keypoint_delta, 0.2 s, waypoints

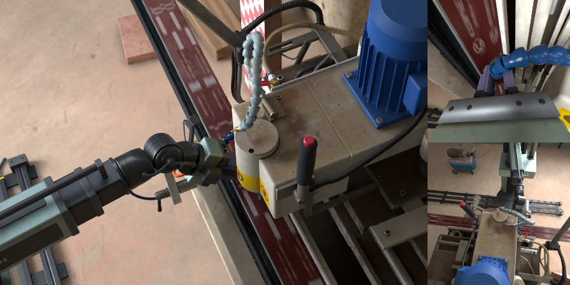R -55 1327 817, 77 62 15, 58 -77 25, 19. Base. Camera 2308, -6 83 55, 100 8 0

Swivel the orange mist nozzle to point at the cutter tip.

R499498498512482511489511503 B500500500
